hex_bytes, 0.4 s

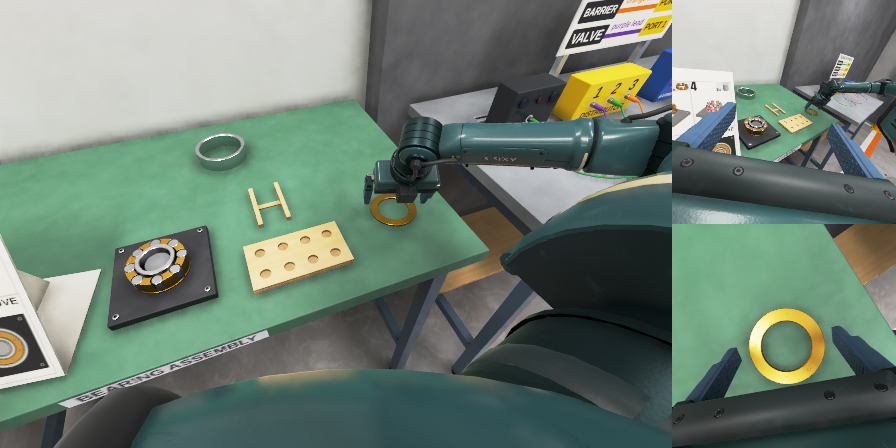R 127 461 496, 0 91 41, 100 0 2, 110. L -405 188 -24, 41 7 91, 91 -3 -41, 110. Base. Head -31 48. Camera 497, 0 74 67, 100 0 0

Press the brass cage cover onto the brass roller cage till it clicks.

7ED80B8487FC80280C001800800800800800800000800800800800800
